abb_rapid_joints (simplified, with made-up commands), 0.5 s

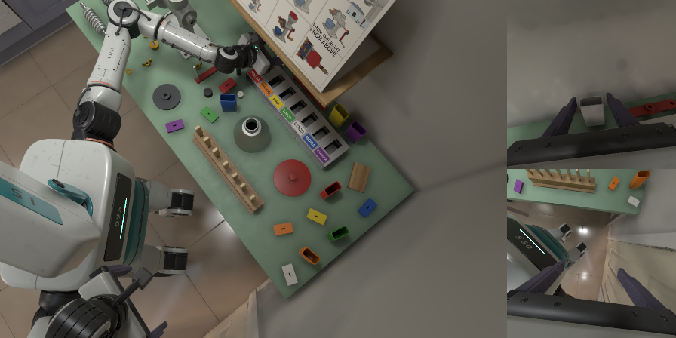R joints -10 141 64 107 154 -103 22, 250 -170 328, 0 0 -100, 64 -77 0, 128. L joints 115 88 -126 107 24 -54 83, 547 610 78, 71 53 -47, 59 -80 0, 72. Torso joints 291. Camera 474 -51 1063, -1 23 -97, 100 6 0
T_ROB_R: MoveAbsJ [-10.3,141.5,63.9,107.5,153.9,-102.5,21.5], v10, fine, tool0;
T_ROB_R: g_MoveTo 128.0;
T_ROB_L: MoveAbsJ [115.2,88.4,-126.2,107.1,24.0,-54.4,83.2], v10, fine, tool0;
T_ROB_L: g_MoveTo 72.0;
Set_torso [291.3];

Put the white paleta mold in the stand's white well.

T_ROB_R: MoveAbsJ [-10.3,141.4,63.9,107.5,153.9,-102.5,21.5], v10, fine, tool0;
T_ROB_L: MoveAbsJ [115.8,88.7,-125.3,107.5,25.2,-54.9,81.4], v10, fine, tool0;
T_ROB_L: g_MoveTo 47.0;
